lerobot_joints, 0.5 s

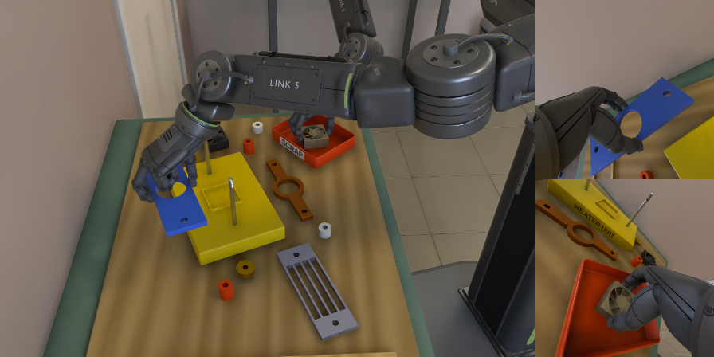R joints 69 54 -124 123 5 -66 110, 388 -202 40, -1 0 -100, 100 -8 -1, 49, tips 13 9 105, 20 70 105, 6 70 105, -9 35 47, -18 35 43. L joints 80 10 -91 52 52 -60 61, 708 67 196, 0 0 -100, -99 -14 0, 54, tips 13 -5 105, 20 -72 105, 6 -72 105, -9 -36 47, -18 -35 43. Torso joints 832. Base. Camera 699 706 757, -16 -73 -66, -97 24 -3
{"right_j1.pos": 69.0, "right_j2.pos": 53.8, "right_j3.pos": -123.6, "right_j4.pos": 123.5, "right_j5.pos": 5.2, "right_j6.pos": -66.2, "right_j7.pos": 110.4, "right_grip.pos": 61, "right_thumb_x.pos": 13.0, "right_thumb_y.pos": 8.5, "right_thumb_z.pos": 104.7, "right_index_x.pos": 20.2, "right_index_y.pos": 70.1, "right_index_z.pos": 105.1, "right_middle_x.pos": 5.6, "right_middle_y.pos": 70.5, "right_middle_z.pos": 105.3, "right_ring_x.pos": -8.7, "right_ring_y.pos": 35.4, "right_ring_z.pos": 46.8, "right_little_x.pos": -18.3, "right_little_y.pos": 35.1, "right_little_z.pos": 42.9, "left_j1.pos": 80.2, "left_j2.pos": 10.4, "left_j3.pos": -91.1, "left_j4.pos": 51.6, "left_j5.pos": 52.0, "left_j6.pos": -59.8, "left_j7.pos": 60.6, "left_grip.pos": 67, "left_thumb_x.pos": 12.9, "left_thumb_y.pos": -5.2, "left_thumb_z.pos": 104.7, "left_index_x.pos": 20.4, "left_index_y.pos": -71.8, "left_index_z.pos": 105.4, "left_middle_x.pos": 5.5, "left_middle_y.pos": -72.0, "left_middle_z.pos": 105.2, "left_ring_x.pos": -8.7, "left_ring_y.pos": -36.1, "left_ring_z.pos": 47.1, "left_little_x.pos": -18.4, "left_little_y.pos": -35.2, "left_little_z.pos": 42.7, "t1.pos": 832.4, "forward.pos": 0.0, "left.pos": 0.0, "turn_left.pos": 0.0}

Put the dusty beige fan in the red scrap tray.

{"right_j1.pos": 68.5, "right_j2.pos": 53.5, "right_j3.pos": -123.5, "right_j4.pos": 122.8, "right_j5.pos": 4.8, "right_j6.pos": -65.9, "right_j7.pos": 110.6, "right_grip.pos": 71, "right_thumb_x.pos": 12.8, "right_thumb_y.pos": 3.0, "right_thumb_z.pos": 104.7, "right_index_x.pos": 20.1, "right_index_y.pos": 75.2, "right_index_z.pos": 105.2, "right_middle_x.pos": 5.7, "right_middle_y.pos": 76.0, "right_middle_z.pos": 105.5, "right_ring_x.pos": -8.9, "right_ring_y.pos": 35.6, "right_ring_z.pos": 46.6, "right_little_x.pos": -17.9, "right_little_y.pos": 35.1, "right_little_z.pos": 42.9, "left_j1.pos": 80.2, "left_j2.pos": 10.4, "left_j3.pos": -91.1, "left_j4.pos": 51.6, "left_j5.pos": 52.0, "left_j6.pos": -59.9, "left_j7.pos": 60.5, "left_grip.pos": 49, "left_thumb_x.pos": 16.7, "left_thumb_y.pos": -46.2, "left_thumb_z.pos": 94.6, "left_index_x.pos": 18.0, "left_index_y.pos": -49.2, "left_index_z.pos": 101.5, "left_middle_x.pos": 5.2, "left_middle_y.pos": -52.5, "left_middle_z.pos": 100.2, "left_ring_x.pos": -9.0, "left_ring_y.pos": -35.5, "left_ring_z.pos": 46.8, "left_little_x.pos": -18.0, "left_little_y.pos": -35.2, "left_little_z.pos": 42.6, "t1.pos": 832.4, "forward.pos": 0.1, "left.pos": 0.0, "turn_left.pos": 0.0}
